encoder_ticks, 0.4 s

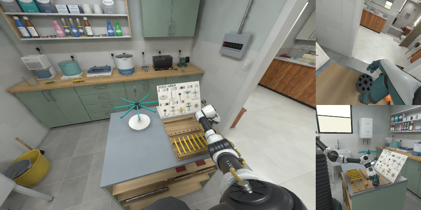R joints 30 39 46 -4 -66 95, 448 -702 51, 27 -7 -96, -26 -96 0, 73, tips 15 3 125, 24 91 126, 6 91 125, -10 40 66, -21 39 59. Torso joints 455. Base. Camera 70 -44 692, 72 -34 -60, -43 -90 0
2390,2487,2571,1998,1301,3130,73,15,3,125,24,91,126,6,91,125,-10,40,66,-21,39,59,455,0,0,2048

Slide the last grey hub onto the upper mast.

2413,2468,2496,1969,1353,3145,73,15,3,124,24,91,126,6,91,125,-10,40,66,-21,39,59,455,0,0,2048
